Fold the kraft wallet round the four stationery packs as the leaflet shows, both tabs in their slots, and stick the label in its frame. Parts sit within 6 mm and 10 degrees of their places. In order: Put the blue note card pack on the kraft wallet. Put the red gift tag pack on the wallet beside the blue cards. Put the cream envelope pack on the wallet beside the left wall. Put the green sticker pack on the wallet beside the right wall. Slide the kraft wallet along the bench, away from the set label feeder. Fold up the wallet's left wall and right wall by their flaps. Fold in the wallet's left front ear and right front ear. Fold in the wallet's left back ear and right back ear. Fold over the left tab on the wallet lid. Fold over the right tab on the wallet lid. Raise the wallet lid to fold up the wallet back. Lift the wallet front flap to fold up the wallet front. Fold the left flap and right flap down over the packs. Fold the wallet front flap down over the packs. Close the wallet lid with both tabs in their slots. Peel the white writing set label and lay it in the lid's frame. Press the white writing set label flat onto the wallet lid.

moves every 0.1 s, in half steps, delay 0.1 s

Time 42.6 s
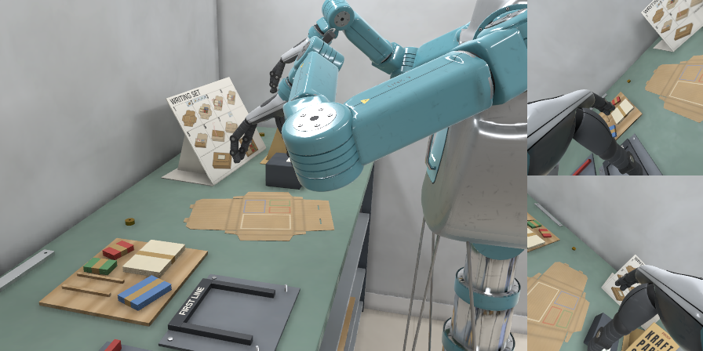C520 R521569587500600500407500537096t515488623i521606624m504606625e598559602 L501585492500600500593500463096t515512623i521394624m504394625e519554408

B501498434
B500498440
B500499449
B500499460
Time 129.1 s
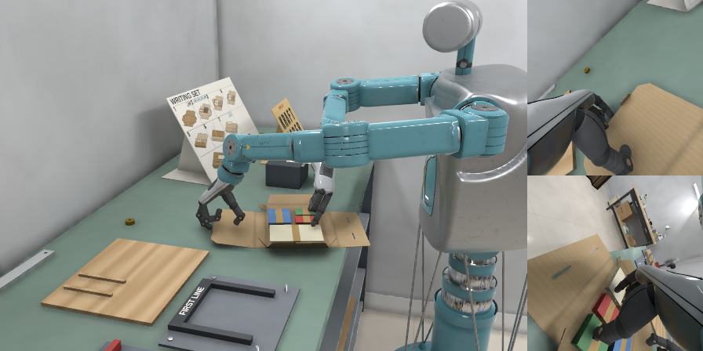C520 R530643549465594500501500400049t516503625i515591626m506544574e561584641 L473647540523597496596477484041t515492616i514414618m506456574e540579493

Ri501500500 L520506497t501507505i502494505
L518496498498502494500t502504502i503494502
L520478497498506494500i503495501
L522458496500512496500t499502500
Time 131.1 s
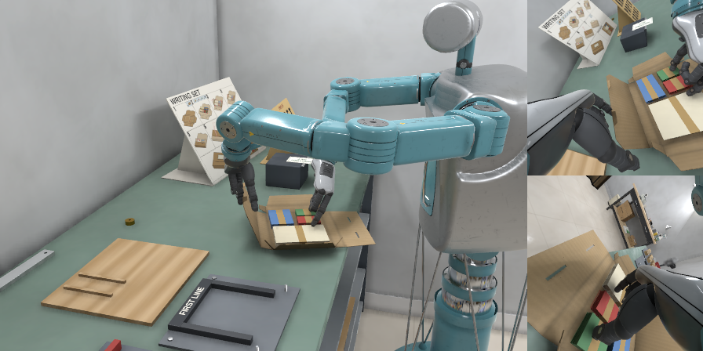C520 R530643549466594500501500400049t517503624i515591626m506544574e561584641 L488623520520596483535476409057t515503624i515405625m506456574e548574473

L500526496501536491500e480508539
L501556497502534489500e479522548
L502584499501532487500e482540556
Ri499500500 L506588500501522491500
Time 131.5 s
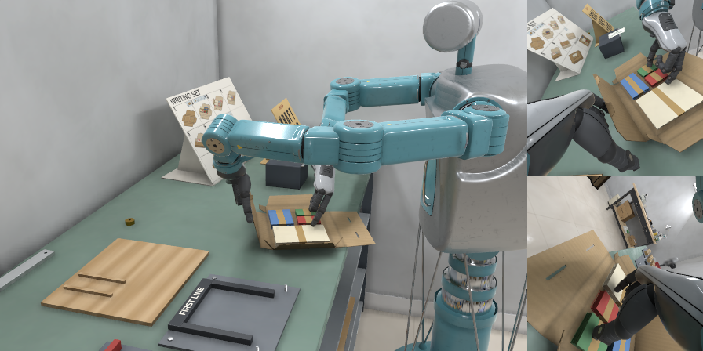C520 R530643549466594500501500400049t517503624i515591626m506544574e561584641 L489632519523595479508477403057t515503624i515404625m506456574e543577482

L507572502500514496500
L508540499499506498500
Ri501499500 L511514500
Rt502501501 L513502500
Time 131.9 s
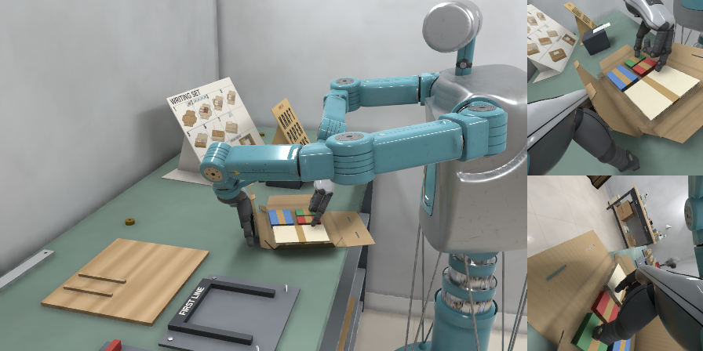C520 R530643549466594500501501400049t517503624i514591625m506544574e561584641 L491644519525594477499477403057t515503624i515405625m506456574e542585488

L513498500
L508482499
L502468499
L498470501
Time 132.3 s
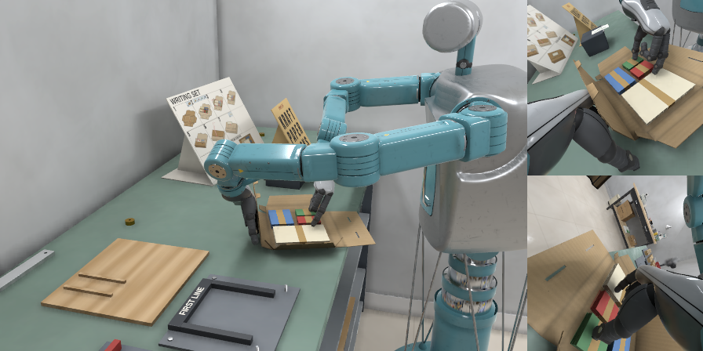C520 R530643548466594500501501400049t517503625i515591625m506544574e561584641 L493642519524594477499476403057t515503624i515405625m506456574e543584483

L501478502
Rt501500500 L513484501i501499500
L523486500
L530490500i501499500
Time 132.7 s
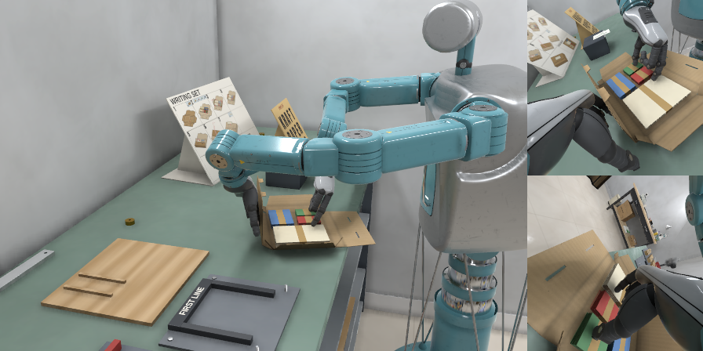C520 R530643548466594500501501400049t517503625i515591625m506544574e561584641 L495637520524594477499476403057t515503624i514404625m506456574e544582481

L530496500
L519500499
L508504499
Li502501501
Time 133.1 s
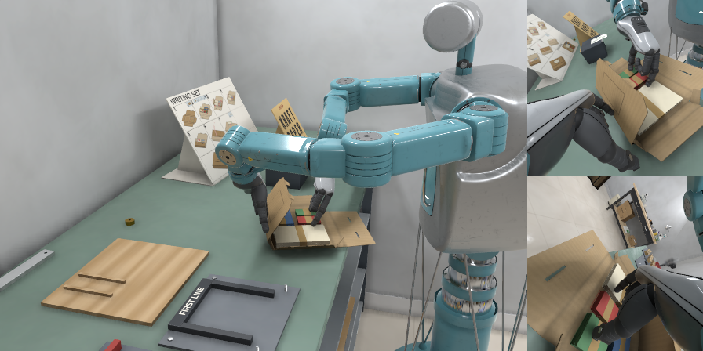C520 R530643548466594500501501400049t517503625i515590625m506544574e561584641 L499635520524594478500477403058t515503624i514403625m506456574e547581475

hold
L500506500
Li503501500
L499506503
